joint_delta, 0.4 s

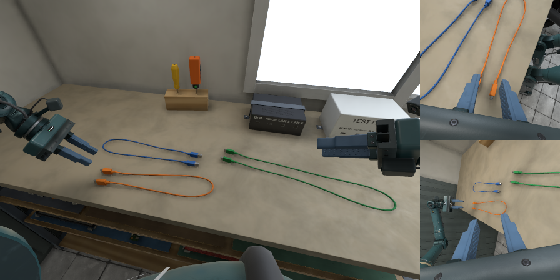R joints 27 49 -10 124 -82 71 31, 418 -145 228, 28 84 -47, 39 -54 -75, 34. L joints -1 61 18 94 -80 97 -71, 390 422 102, 17 -61 -77, -96 -28 0, 31. Torso joints 371. Base. Head 13 42. Camera 111 18 486, 73 16 -67, 22 -98 0

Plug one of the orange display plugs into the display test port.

R544388385388536528433500 L499499484494484489488500 B500500500
